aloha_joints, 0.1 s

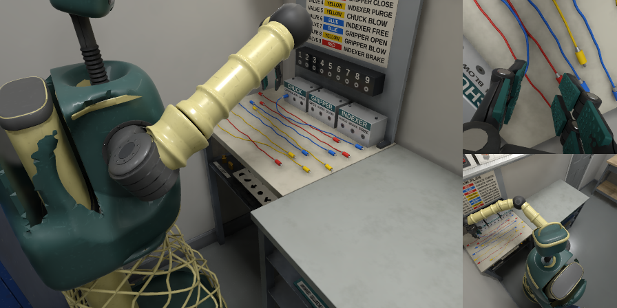R joints 116 -5 63 74 -56 -72 27, 747 276 983, 1 0 -100, -65 76 -1, 43. Torso joints 578. Base. Camera -24 -911 1585, 35 75 -56, 88 -47 -9
[2.029, -0.092, 1.106, 1.291, -0.972, -1.262, 0.465, 0.38, 0.578, 0.000, 0.000, 0.000]

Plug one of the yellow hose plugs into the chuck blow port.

[2.018, -0.068, 1.156, 1.359, -1.023, -1.270, 0.211, 0.47, 0.578, 0.000, 0.000, 0.000]
